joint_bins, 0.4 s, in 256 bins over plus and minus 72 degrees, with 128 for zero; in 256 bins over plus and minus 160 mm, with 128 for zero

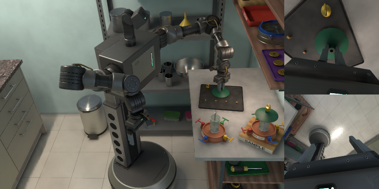R joints -19 131 26 130 -64 29 153, 376 -402 318, 0 0 -100, 0 -100 0, 110. L joints 94 60 -119 107 -65 -5 113, 442 437 43, 0 0 -100, 37 93 0, 20. Torso joints 786. Base. Camera 1011 -1126 1321, -49 61 -62, 81 57 -9

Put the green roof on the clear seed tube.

128 128 128 127 128 128 127 255 141 121 130 136 118 136 143 30 127 128 128 128
